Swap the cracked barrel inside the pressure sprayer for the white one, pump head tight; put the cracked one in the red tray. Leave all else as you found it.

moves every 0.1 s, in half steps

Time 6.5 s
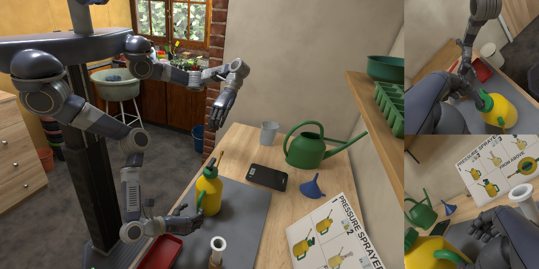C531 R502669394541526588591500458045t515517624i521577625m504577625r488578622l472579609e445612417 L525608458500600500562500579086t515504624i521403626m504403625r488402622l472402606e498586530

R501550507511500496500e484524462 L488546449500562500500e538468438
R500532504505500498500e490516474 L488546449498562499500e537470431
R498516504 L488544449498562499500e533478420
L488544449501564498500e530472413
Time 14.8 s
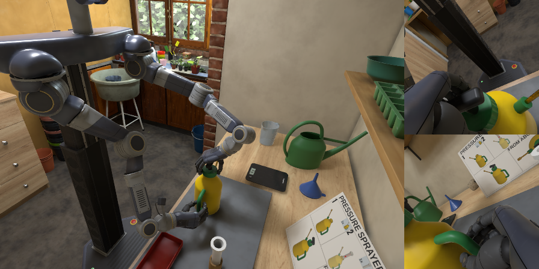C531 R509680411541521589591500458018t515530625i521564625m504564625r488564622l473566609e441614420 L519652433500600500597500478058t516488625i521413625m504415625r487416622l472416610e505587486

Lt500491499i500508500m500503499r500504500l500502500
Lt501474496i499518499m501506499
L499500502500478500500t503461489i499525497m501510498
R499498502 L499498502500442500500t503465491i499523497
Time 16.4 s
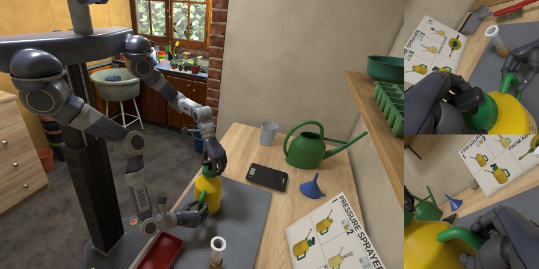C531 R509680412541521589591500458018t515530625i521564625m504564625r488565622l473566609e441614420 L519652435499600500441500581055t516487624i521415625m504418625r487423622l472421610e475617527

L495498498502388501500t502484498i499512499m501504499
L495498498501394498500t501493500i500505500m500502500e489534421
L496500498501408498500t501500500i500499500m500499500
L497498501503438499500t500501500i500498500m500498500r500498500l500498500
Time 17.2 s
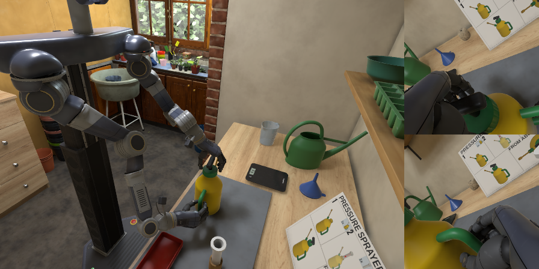C531 R509680412541521589591500458018t515530625i521564625m504564625r488564622l473566609e441614420 L518649435500600500401500511068t516494625i522409625m504412625r487415622l472414609e472625509

L497476501500530500500t500513500i500493500r500486499e510490522
L496476498500530500500t499505500e515488522
L496476498500530500500e513488521
Rr500500499 L498462499500556500500e518478534
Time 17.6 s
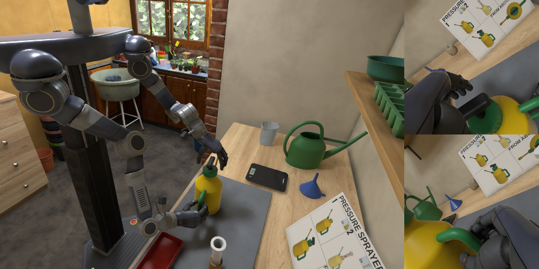C531 R509680412541521589591500458018t515530625i521564625m504564625r488564622l473566609e441614420 L518644435500600500406500533088t515505625i522402626m504402625r487402621l472402606e474623514

L498446499500592500500e533458554
L497454501500608500500
L497478501500610500500
L500496500500610500500
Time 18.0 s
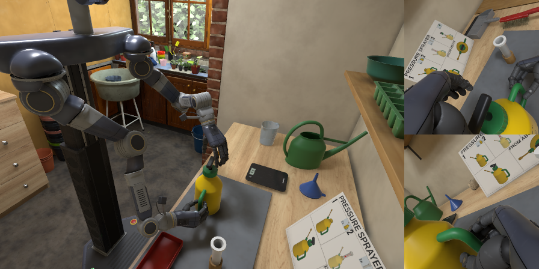C531 R509680412541521589591500458018t515530625i521564625m504564625r487564621l473566609e441614420 L518636435500600501455499589088t515505625i522402625m504402625r487401621l472402606e482613525

Rr500499500 L501500498499610502500
L499498497499612502500
Rr500499501 L497498497497614501500
L497498497497616501500
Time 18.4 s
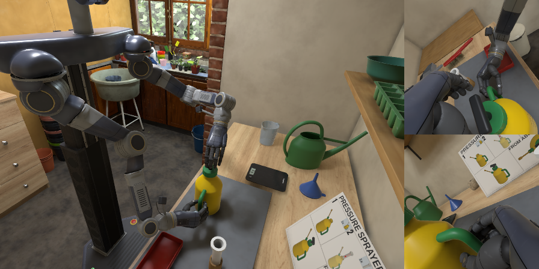C531 R509680412541521589591500458018t515530625i521564625m504564625r487564621l473566609e441614420 L519636435500600501538499592088t515505625i522402625m504402625r487401621l472402606e493603521

L497498497500616500500
Rr500501500 L497514497500616500500t500492500i499508500m500508500r500510500l500507503e551444402
L497544497500616500500t500489500i499512500m500512500r500513500l500510504e538454394
L497564497500608500500t500490500i500511500m500512500r500513500l501510503e521468393
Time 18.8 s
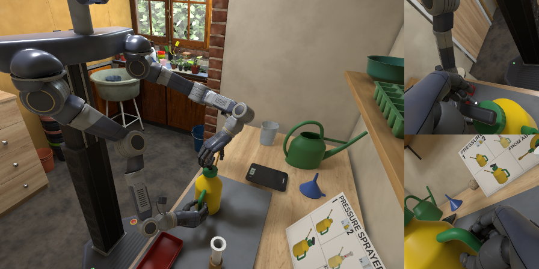C531 R509680412541521589591500458018t515530625i521564625m504564625r487564622l473566609e441614420 L519641434500600500596500528074t515498625i521409626m504409625r487410621l472408608e504592501

L496568498500596500500t500490500i500511500m500511500r500506500l501510501
L497552501501568498500t500492500i500504500m500505500r500505500l500504500
L497524501501530498500t500498500i500499500m500504500l500503500
Lt500496500i500504500m500502500r500505500l500503500
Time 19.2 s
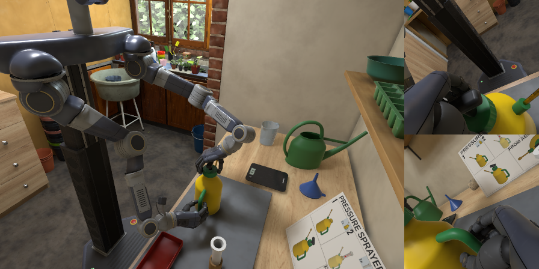C531 R509680411541521589591500458018t515530625i521564625m504564625r487565622l473566609e441614420 L519652434500600500597500478059t515491625i521415626m504417625r487418621l473416609e504590487

Lt501480498i500513499m500506499
Rr500499500 Lt502464492i500520497m501510498
L497500501500480500500t503461490i499521496m501511497
L497500501500446500500i499523496m501514497r500502500l500502500
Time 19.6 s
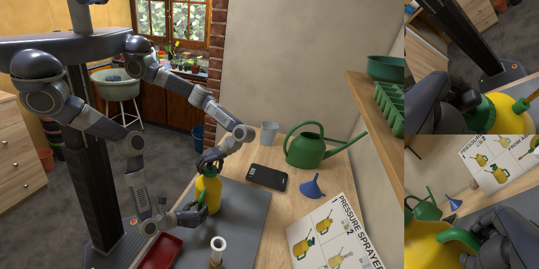C531 R509680412541521589591500458018t515530625i521564625m504564625r487564622l473566609e441614420 L519652434500600501599500484055t514487624i522417625m504418625r487421621l473419609e504590488

L497498501498416499500t504469493i499520497r500504500l500504500e490532572
L496498500498396499500t503477496i499517499m500511499
L497500501500386500500t502484498i499513499m500509499e462552601
Rr500499499 L497500501500384500500t502488499i499510500m500507500
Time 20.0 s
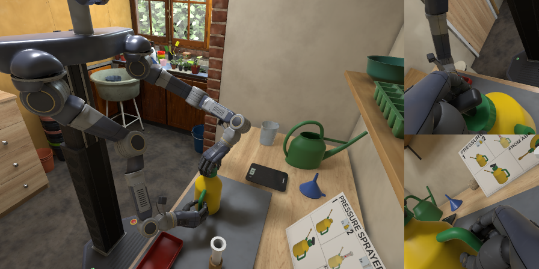C531 R509680412541521589591500458018t515530625i521564625m504564625r487565622l473566609e441614420 L519652434500600500583500555056t515488624i522417625m504418625r487425621l473423609e499600507

L497500501500384500500t502492499i499508499m500506499
L498500499500382500500t502493500i499507500m500505500e427556573
L498500499500386500500m501506499
L496500498500390500500t501487499i499508499
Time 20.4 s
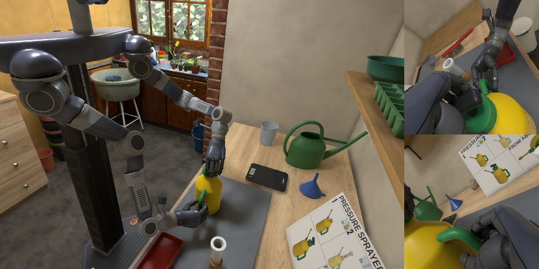C531 R509680412541521589591500458018t515530625i521564625m504564625r487565622l473566609e441614420 L519652434500600500510500599057t515490625i521417626m504419626r487425621l473423609e484612523

L496500498500394500500t501481498i499511499m500507499
L496500498500396500500t502477497i499512499m500507499
L496500498502394501500
L496500498502388501500t503480498i499511499
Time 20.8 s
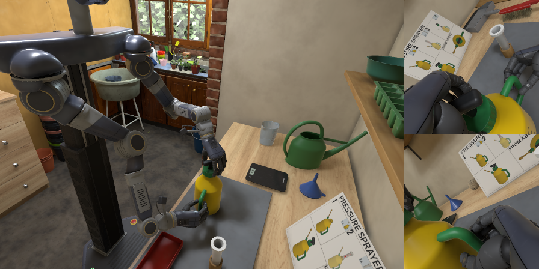C531 R509680412541521589591500458018t515530625i521564625m504564625r487565622l473566609e441614420 L519652434499600500435500576056t515489624i521418625m504419625r487425621l473423609e469624521

L498500499503388499500t502487499i500507499m500505499e485528430
Rr501498499 L498500499503398499500t500496500i500502500m500501500
L498498499503416499500t500501500i500499500m500499500r500499500l500499500
L496498500503450499500t500502500i500498500m500498500r500497500l500497500
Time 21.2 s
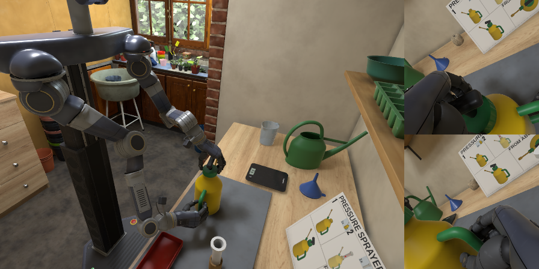C531 R509680412541521589591500458018t515530625i521564625m504564625r488565621l473566609e441614420 L519651434500600499400500510058t514491624i521417625m504418626r487425621l473423609e468628507

L497490501502488501500t501503500i500496500m500497500r500496500l500496500
Rr500498500 L497464501502538501500t501503500i500495500m500495500r500494500l500494500e517488521
L497438501502578501500t501511500i500488500m500487500r500482500l500483497e523480547
Rr499498500 L497432501502600501500t501512500i500488500m500486500r500480500l500483496e532470557
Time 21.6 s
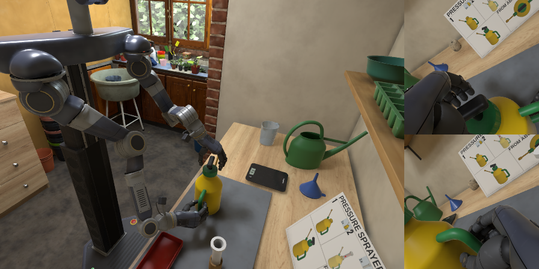C531 R509680412541521589591500458018t515530625i521564625m504564625r488564621l473566609e441614420 L519644434500600500405500532071t514497625i521410626m504412626r487416622l473413609e471626510

L496440500500612500500t501508500r500486500l500488496e540460559
L496466500500618500500
Rr500499500 L497488501500618500500
L498498499499616502500r500499500
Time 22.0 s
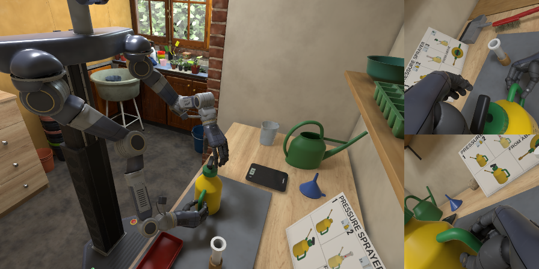C531 R509680412541521589591500458018t515530625i521564625m504564625r487563621l473566609e441614420 L519636434500600501464499593088t515505625i521401625m504402626r487402622l473401605e480616521

L498498499499616502500
L498498499499618502500
L497498497499618502500
Rr501500500 L495498496497616501500
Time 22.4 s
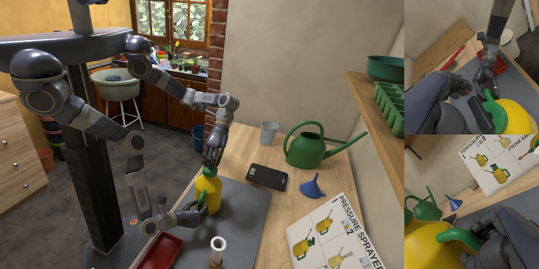C531 R509680412541521589591500458018t515530625i521564625m504564625r487563622l473566609e441614420 L519636434500600501550499587088t515505625i521401625m504402626r487401622l472401605e494604516

L497504497499616502500t500496500i500505500m500504500r500505500
L496530498500616500500t500489500i500512500m500511500r500512500l500506503e545444406
L495556498500612500500t500489500i500512500m500511500r500512500e529456404
Rr499500500 L496568498500602500500t500490500i500511500m500512500r500512500l500507503e513470405
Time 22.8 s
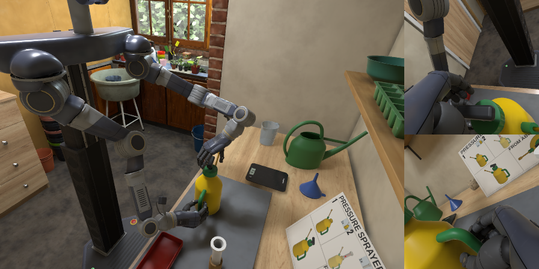C531 R509680412541521589591500458018t515530625i521564625m504564625r488564622l473566609e441614420 L519643434500600500599500517069t515496625i521412626m504411626r487411622l472406607e504593497

L498562499500584500500t500491500i500505500m500505500r500505500l500511502
L497534501500546500500t500497500i500505500m500505500r500505500l500510501
L497510501499514497500t500501500i500501500m500501500r500504500
Lt500486499i499509500m500505499l500503500
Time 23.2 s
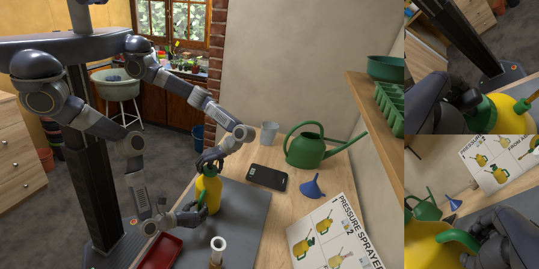C531 R509680411541521589591500458018t515530625i521564625m504564625r487564622l473566609e441614420 L519651434500600500597500477059t516491625i521416626m504417626r487419622l473417609e504591486

Lt501469494i499517498m501508498
Lt503460490i499522496m501511497
Lt503465492i500521497m501510498
L497500501500476500500t502469493m500513498r500505500l500504500
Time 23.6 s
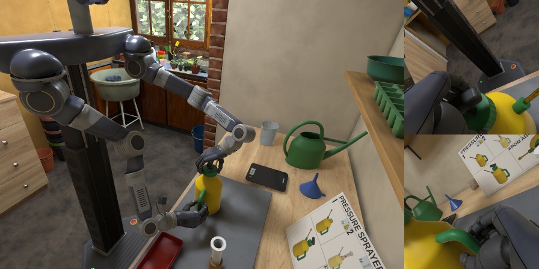C531 R509680412541521589591500458018t515530625i521564625m504564625r487564622l473566609e441614420 L519651434500600500597500477055t515487624i521416625m504418625r487421622l473419609e504591487

L497500501500440500500t502475496i500518498m500510499
L497500501500412500500t502482498i499514499m500508499
L499500502500394500500t502487498i499511499m500506499e473546591
L499500502500384500500t502491499i499509499m500505499
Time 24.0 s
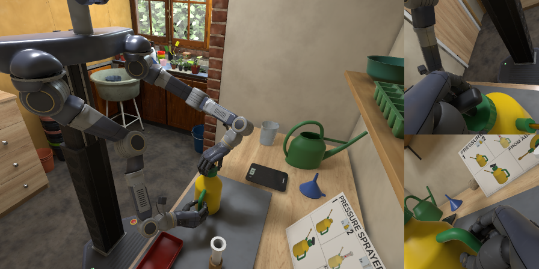C531 R509680412541521589591500458018t515530625i521564625m504564625r487564622l473566609e441614420 L519651434500600501593500538056t514488625i522416625m504418625r487425622l473423609e500599501

Rr501500500 L499500502500382500500t502493500i499508500
L499500502501382498500t503491500i499509500e429564582
L499500502501382498500t503487499i499510499m500506499
L499500502498384499500t503481498i499512499m500507499
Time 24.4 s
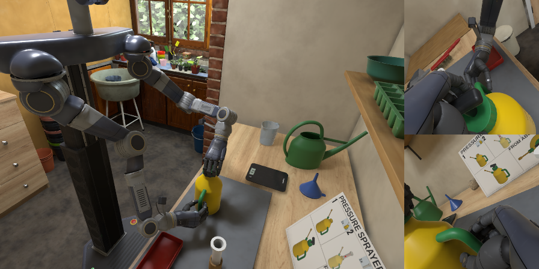C531 R509680412541521589591500458018t515530625i521564625m504564625r488565622l473566609e441614420 L519651434500600501528499596056t515490625i521417625m504419625r487425622l473423609e485613519

Rr500499499 L499500502498384499500t503479497i499513498
L497500501501384498500i500513499
L497500501501384498500t502481498
L496498498500382500500t502484498i500511499
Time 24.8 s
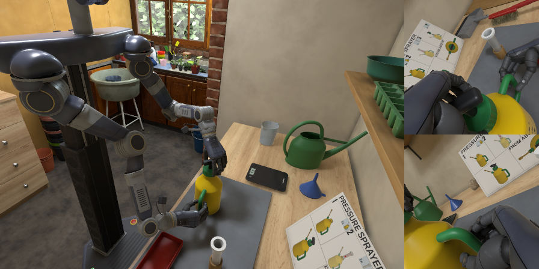C531 R509680412541521589591500458018t515530625i521564625m504564625r488565621l473566609e441614420 L519651435499600500444500583056t516489624i522417625m504419625r487425622l473423609e467626518

L496498498500382500500t501486499i499510500m500505500
Rr499499500 L496500498501392498500t501493500i499505500m500503500e503510444
Rr499498500 L496500500503404499500t500499500i500499500m500499500
L497498501503430499500t501501500i500498500m500498500r500498500l500498500
